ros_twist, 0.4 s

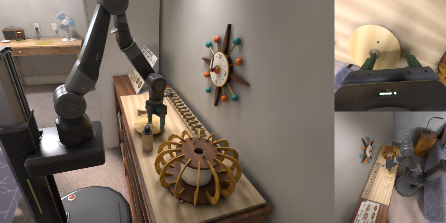R 434 2 72, 0 0 -100, 44 -90 0, 82. Base. Camera 196 -855 655, 28 82 -49, 95 -31 4

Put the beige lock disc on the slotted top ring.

twist: {linear: {x: -0.001, y: 0.001, z: -0.044}, angular: {x: 0.00, y: 0.00, z: 0.00}}
gripper: {position: 0.082}
cmd_vel: {linear: {x: 0.000, y: 0.000}, angular: {z: 0.000}}
